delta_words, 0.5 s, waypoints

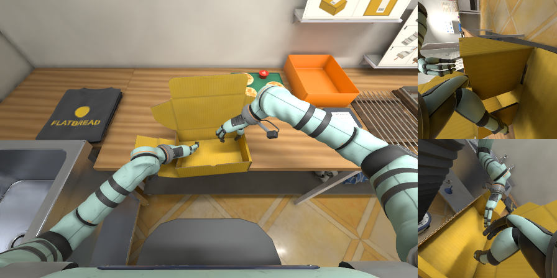R 73 486 333, -1 100 7, -100 -1 -4, 33, tips 12 17 104, 18 62 105, 4 62 105. L -98 560 345, -8 69 72, -99 0 -11, 80, tips 14 4 105, 18 -89 104, 3 -90 105. Base. Head 0 52. Camera 1425, 0 83 56, 100 0 0

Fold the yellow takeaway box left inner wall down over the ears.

R left 44 down 77 away 1 tipnear 4 open 1t500500500i500501500 L left 7 up 68 near 62 tipnear 11 ccw 1 tipright 4 open 1t499506499i500501500m500500500
